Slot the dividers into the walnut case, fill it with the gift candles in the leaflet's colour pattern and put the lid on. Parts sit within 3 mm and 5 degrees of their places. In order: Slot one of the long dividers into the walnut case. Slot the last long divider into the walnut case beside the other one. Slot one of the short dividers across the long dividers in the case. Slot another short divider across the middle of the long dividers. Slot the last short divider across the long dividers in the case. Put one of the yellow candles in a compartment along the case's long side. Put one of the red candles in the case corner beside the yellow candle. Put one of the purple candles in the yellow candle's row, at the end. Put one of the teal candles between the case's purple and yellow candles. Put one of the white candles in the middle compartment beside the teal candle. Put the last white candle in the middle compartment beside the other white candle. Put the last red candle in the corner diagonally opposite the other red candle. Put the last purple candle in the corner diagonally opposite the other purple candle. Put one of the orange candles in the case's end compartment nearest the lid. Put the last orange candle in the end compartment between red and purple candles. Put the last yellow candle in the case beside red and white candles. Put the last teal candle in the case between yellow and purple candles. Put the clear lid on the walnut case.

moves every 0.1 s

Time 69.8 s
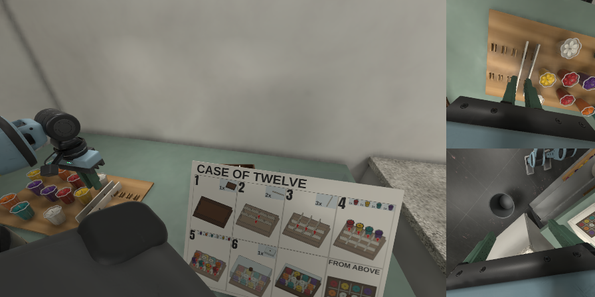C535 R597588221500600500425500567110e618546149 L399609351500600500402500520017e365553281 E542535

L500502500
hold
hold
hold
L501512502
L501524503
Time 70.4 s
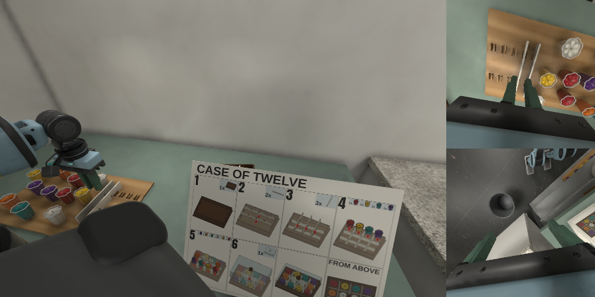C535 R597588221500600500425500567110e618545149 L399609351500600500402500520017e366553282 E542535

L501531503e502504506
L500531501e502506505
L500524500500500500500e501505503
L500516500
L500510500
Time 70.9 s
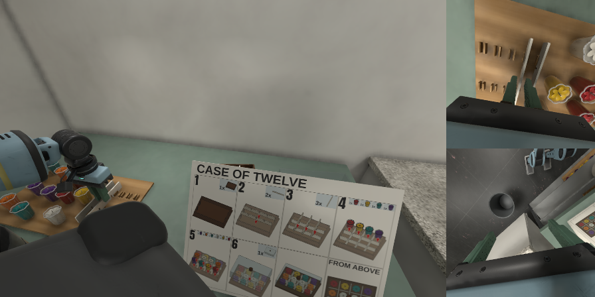C535 R597588221500600500425500567110e618545149 L399625352500600500402500521017e366555284 E542535

L500506500
hold
hold
hold
L500500500500500500483
hold
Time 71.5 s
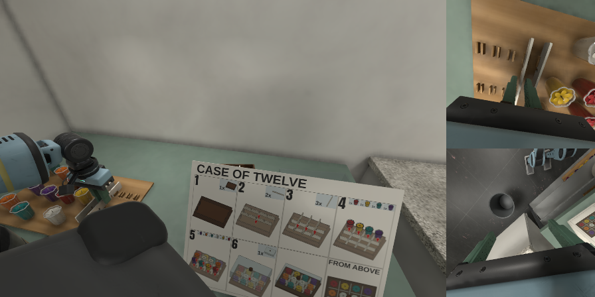C535 R597588221500600500425500567110e618545149 L399626352500600500402500521012e366555284 E542535

hold
hold
hold
hold
L500488500
L500473500
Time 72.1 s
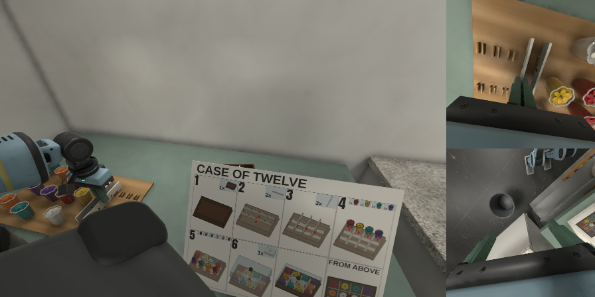C535 R597588221500600500425500567110e619545149 L399624352500600500402500521003e366555284 E542535

L503459500e499498496
L510453502e501499503
L529465507500499500500
L549482511499497500500
L559494513499496501500
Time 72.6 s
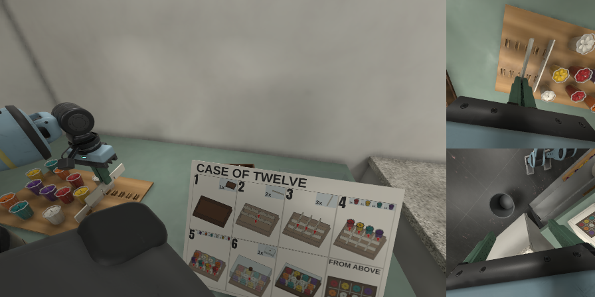C535 R597588221500600500425500567110e618545149 L411605355500600500402500518003e368552291 E542535

L561499513500497500500
L561500513500497500500
L561499513500497500500
L561499514500497500500
L560500514501497499500
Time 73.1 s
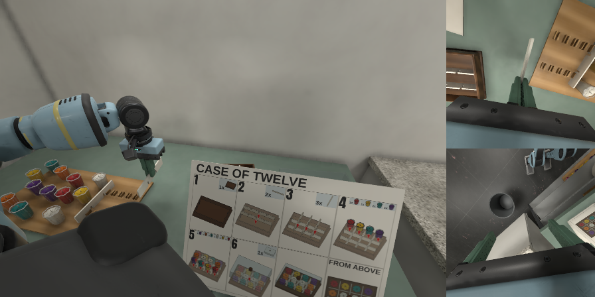C535 R597588221500600500425500567110e618545149 L441605361499600500401499513003e383550316 E542535

L560500513501496499500
L561500513500496500500e545496540
L561500513500497500500
L560499514501497500500
L559500513501497500500
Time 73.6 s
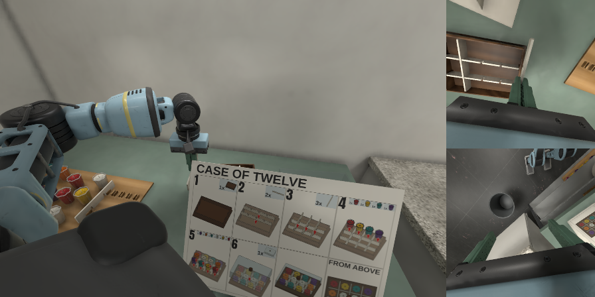C535 R597588221500600500425500567110e618545149 L477606370499600500400499506003e408549337 E542535

L558499513501497500500
L550500511501497500500
L540501509e537497510
L525504506500499499500
L512507504500499499500
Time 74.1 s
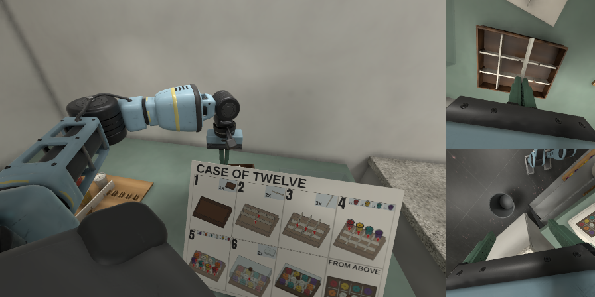C535 R597588221500600500425500567110e618545149 L501606375499600501400499502003e431548345 E542535

L504510502
L501508500
L500506500
L500503500
hold
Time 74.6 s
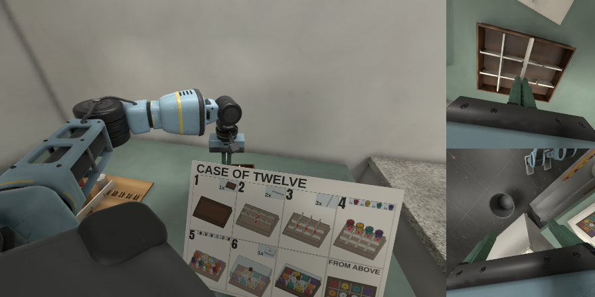C535 R597588221500600500425500567110e618545149 L503610375500600501400500501003e432550345 E542535

hold
L499509500
L499518501
L499520501500499500500
L500517501
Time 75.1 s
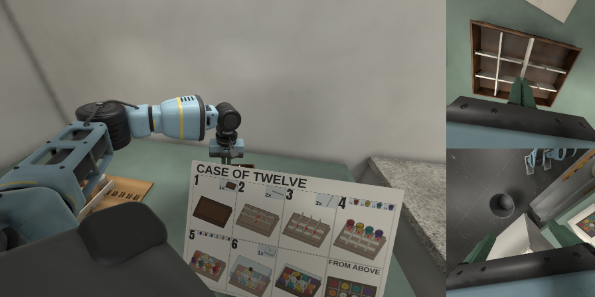C535 R597588221500600500425500567110e618545149 L502615376500600500400500501003e432552345 E542535

L500515500
L500515500
L500515500
L499518501
L500517501
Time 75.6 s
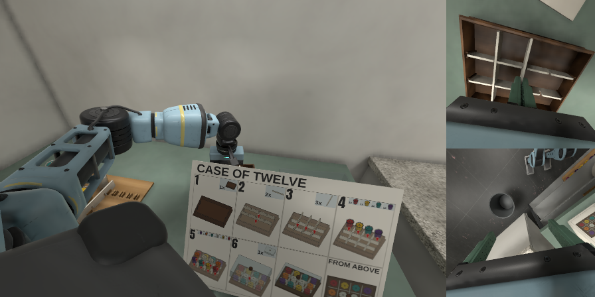C535 R597588221500600501425500567110e619546149 L503622376500600502400500500003e433555346 E542535

L499517502
L499519502
L499520502
hold
hold
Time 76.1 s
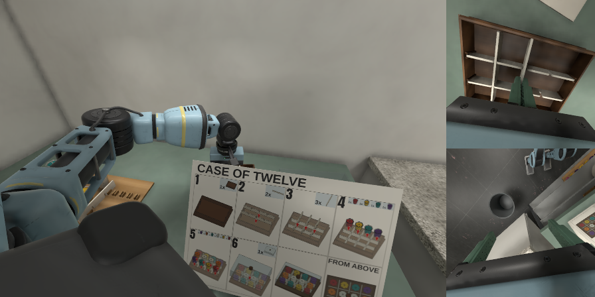C535 R597589221500600501425500567110e619546150 L503623376500600500400500500003e433556346 E542535

hold
hold
L500501500501500500514
L499499500
hold
